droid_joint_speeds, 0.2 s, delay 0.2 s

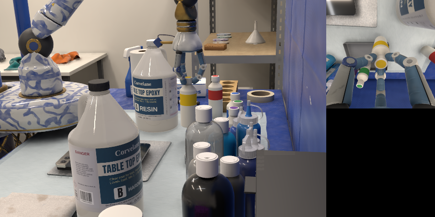R joints -19 38 -36 85 23 65 -80, 574 -43 204, -1 -1 -100, 51 86 -1, 22, tips 0 -18 146, 17 10 146, -17 10 146. Torso joints 578. Base. Camera 758 -1303 503, -20 94 -29, 98 19 -5

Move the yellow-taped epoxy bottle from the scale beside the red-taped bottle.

[-0.13, 0.35, 0.13, -0.66, 0.03, 0.26, 0.48, 0.95, 0.000, 0.000, 0.000, 0.000, 0.000, 0.000, 0.000, 0.000, 0.000, 0.000, 0.000, 0.000, 0.00]
